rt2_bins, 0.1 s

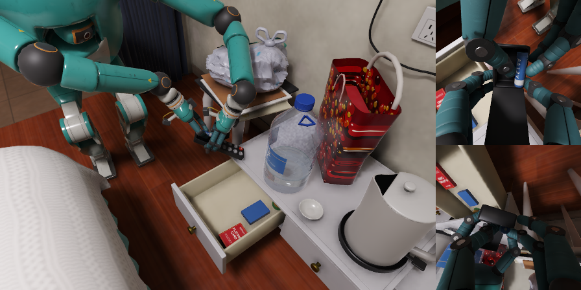R 448 277 428, 26 45 -85, -95 25 -16, 19, tips 0 -23 146, 12 22 147, -12 3 145. L 483 289 408, -27 -36 -89, -81 58 1, 43, tips 0 31 145, 12 -29 146, -12 -30 146. Camera 1076 -22 1086, -60 34 -72, 51 86 -2

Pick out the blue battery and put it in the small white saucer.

0 129 128 129 128 128 128 224 128 128 128 128 128 128 128 128 128 128 128 128 128 128 128 197 128 128 128 128 128 128 128 128 128
